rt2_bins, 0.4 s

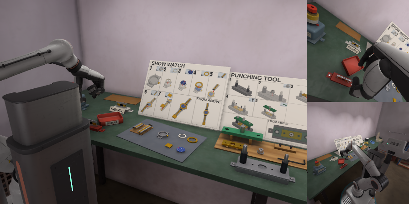R 54 -336 149, 0 -1 -100, 4 -100 1, 25, tips 23 34 154, 23 99 156, 9 62 105, -14 57 93, -30 56 85. Base. Camera -793 345 539, 54 -77 -35, -82 -57 0

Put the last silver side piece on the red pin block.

0 127 128 129 128 128 128 209 128 128 128 128 128 128 128 128 128 128 128 128 128 128 128 128 128 128
